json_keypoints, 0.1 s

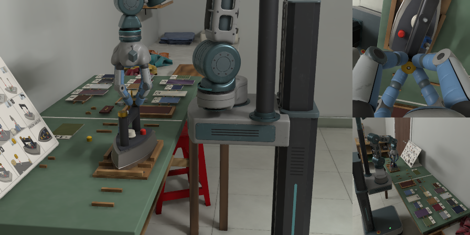R 303 269 155, 0 1 -100, 89 -47 0, 17, tips 0 -20 158, 15 0 157, 0 16 157, -22 0 158. Base. Camera -12 1470 493, 15 -94 -31, -99 -15 -2
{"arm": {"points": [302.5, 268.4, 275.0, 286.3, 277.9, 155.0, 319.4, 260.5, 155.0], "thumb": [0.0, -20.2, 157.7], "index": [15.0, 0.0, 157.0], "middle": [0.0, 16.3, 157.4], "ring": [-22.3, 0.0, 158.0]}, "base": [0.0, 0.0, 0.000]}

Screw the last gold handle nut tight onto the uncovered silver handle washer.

{"arm": {"points": [302.1, 268.1, 274.9, 284.4, 278.8, 154.9, 320.8, 259.3, 154.9], "thumb": [0.0, -23.2, 157.7], "index": [18.0, 0.0, 157.0], "middle": [0.0, 19.2, 157.4], "ring": [-25.3, 0.0, 158.0]}, "base": [0.0, 0.1, 0.000]}
